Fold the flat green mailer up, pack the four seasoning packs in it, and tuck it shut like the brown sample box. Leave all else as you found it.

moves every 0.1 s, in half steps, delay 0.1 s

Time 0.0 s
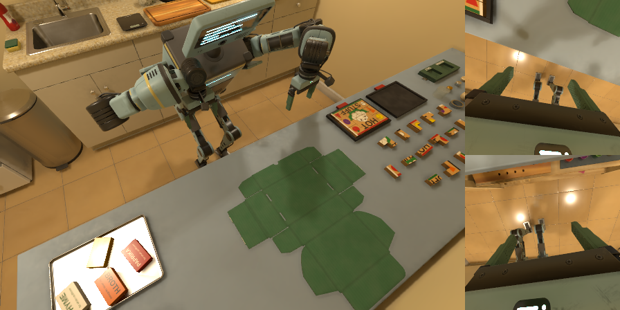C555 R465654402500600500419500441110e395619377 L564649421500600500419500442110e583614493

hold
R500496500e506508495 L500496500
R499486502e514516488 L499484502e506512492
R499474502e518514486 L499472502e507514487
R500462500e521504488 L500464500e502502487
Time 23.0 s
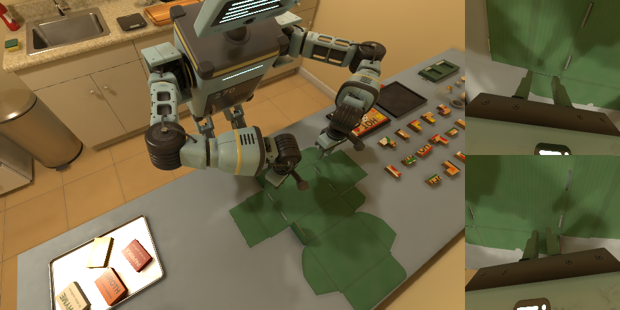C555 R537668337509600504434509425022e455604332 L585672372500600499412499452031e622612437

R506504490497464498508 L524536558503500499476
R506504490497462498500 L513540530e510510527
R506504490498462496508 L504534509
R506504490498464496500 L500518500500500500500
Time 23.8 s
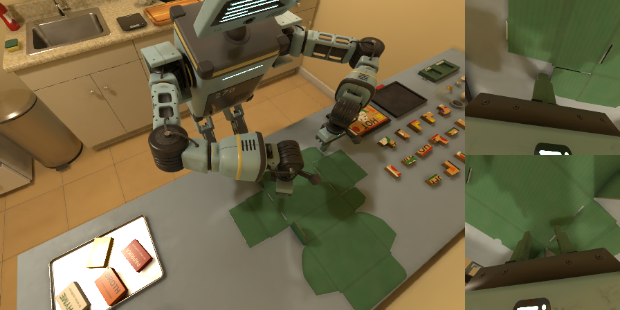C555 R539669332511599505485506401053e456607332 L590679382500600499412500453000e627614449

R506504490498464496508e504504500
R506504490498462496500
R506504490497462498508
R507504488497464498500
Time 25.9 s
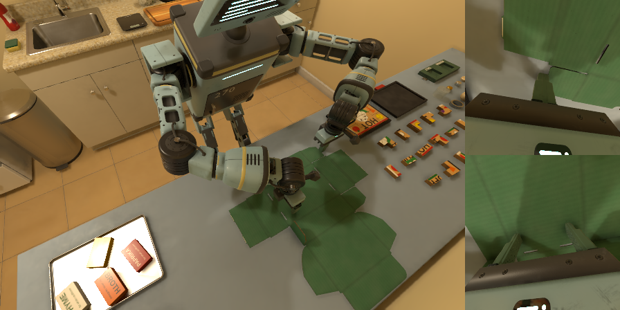C555 R543678327512599507549500413089e460614332 L588679381501600500413501451000e626615447

L492486491
L491476488498500503500
L489472487496500507500
L484472484490500517500
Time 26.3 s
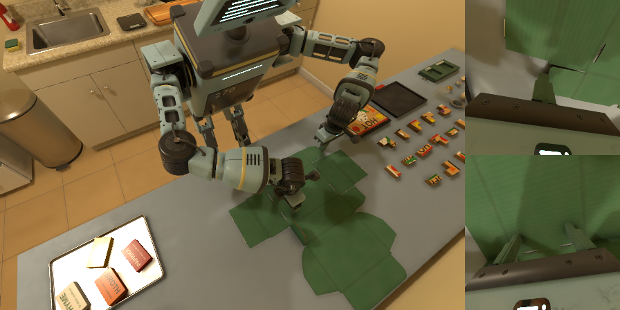C555 R543678327512599507549500413089e460614332 L587676381501600500413501451000e626613446

L479472481484500528500
L477478480481500533500
R501524503 L474484481480500535500e512510539
L472488477478500534500
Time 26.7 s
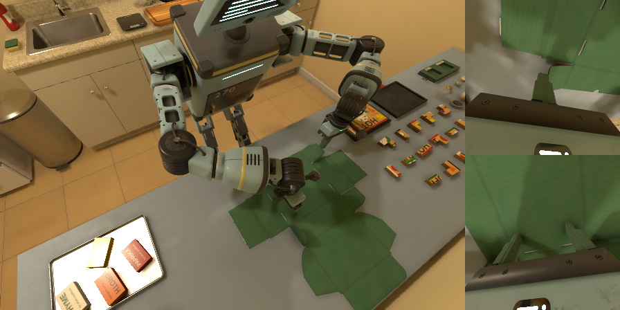C555 R542678327512599507549500413089e460614332 L585670379485598492414483451000e628614452

L464490475481500533500
L457482471484500528500
L445482464490500517500
L435498460501500498500
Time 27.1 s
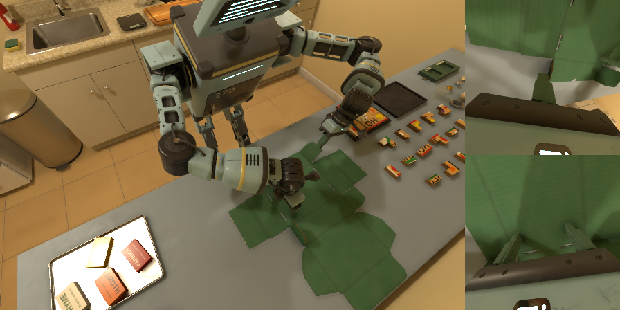C555 R542678326512599507549500413089e460614332 L577667375463590479421457456000e629617457

L435518460510500483500e470486411
L446534466515500474500
L461540475517500471500
L475544483515500474500
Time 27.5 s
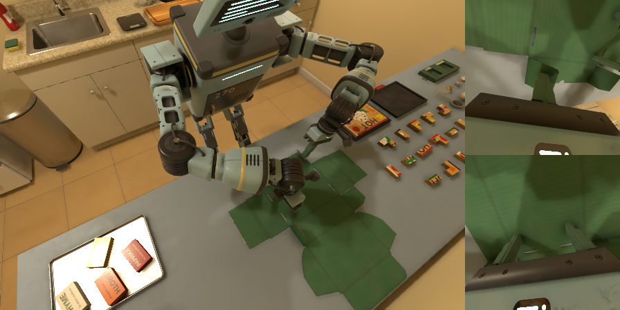C555 R542678326512599507549500413089e460614332 L564669367471594484418467454000e623615440

L486542488512500479500
L496526495
L499508497502500497500
L501506498500500500500
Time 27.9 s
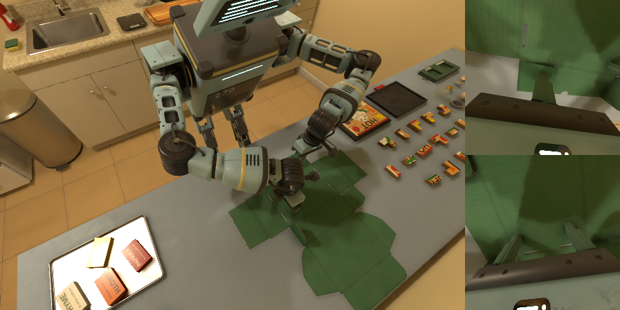C555 R542678326512599507549500413089e460614332 L560676365486599492414484451000e616615428

hold
L502500497
L508478486500500500500
L518454469501498498500
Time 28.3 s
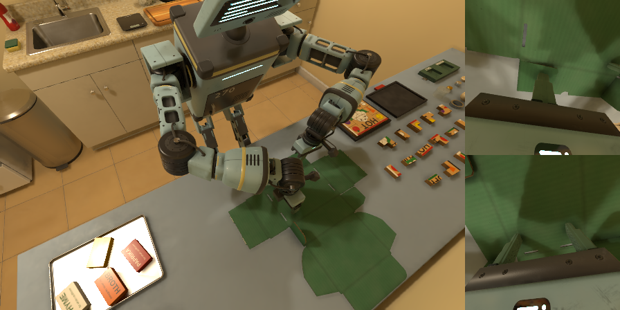C555 R542678326512599507549500413089e460614332 L560676365487599492414485451000e616615428

L539454453504498493500e484466479
L559468442506500490500e478468474
L577486447506500490500
L588502459504500493500
